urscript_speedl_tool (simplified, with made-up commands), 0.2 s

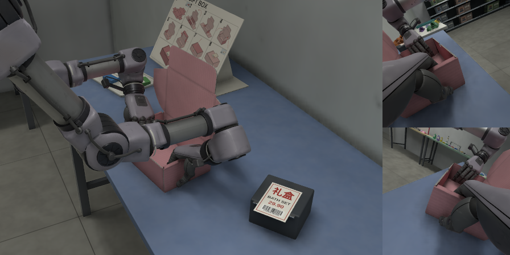R -37 782 952, -30 95 -2, -60 -18 78, 11, tips 16 36 123, 22 62 126, 5 62 125, -12 62 122, -32 66 109. L -179 781 1137, -17 94 -28, -50 16 85, 3, tips 17 -40 123, 21 -59 126, 5 -58 124, -12 -56 121, -30 -55 109. Base. Camera 802, 0 54 84, 100 0 0

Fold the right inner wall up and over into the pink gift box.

right: speedl(in_tool([0.000, -0.001, 0.005, 0.00, 0.00, 0.00]), a=5)
right: rq_move(255)
right: set_thumb([0.000, 0.000, 0.000])
right: set_index([0.000, 0.000, 0.000])
right: set_middle([0.000, 0.000, 0.000])
right: set_ring([0.000, 0.000, 0.000])
right: set_little([0.000, 0.000, 0.000])
left: speedl(in_tool([0.000, 0.000, 0.000, 0.00, 0.00, 0.00]), a=5)
left: rq_move(255)
left: set_thumb([0.000, 0.000, 0.000])
left: set_index([0.000, 0.000, 0.000])
left: set_middle([0.000, 0.000, 0.000])
left: set_ring([0.000, 0.000, 0.000])
left: set_little([0.000, 0.000, 0.000])
set_base([0.000, 0.000, 0.00])
